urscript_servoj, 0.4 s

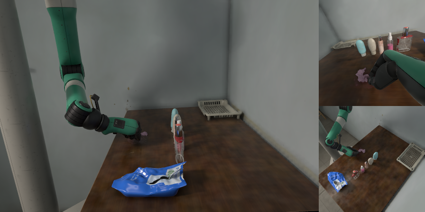R joints 114 -30 109 53 -91 -47, 223 -172 20, 57 37 -73, 55 -84 0, 0, tips 22 47 152, 25 66 154, 9 56 79. Camera -293 -857 385, 68 69 -27, 70 -71 -5
servoj([1.9832, -0.5286, 1.9076, 0.9310, -1.5845, -0.8241])
rq_move(255)
set_thumb([0.022, 0.047, 0.152])
set_index([0.025, 0.066, 0.154])
set_middle([0.009, 0.056, 0.079])

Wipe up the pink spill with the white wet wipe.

servoj([2.0746, -0.4816, 1.8810, 0.9143, -1.6677, -0.8606])
set_thumb([0.023, 0.054, 0.150])
set_index([0.026, 0.060, 0.152])
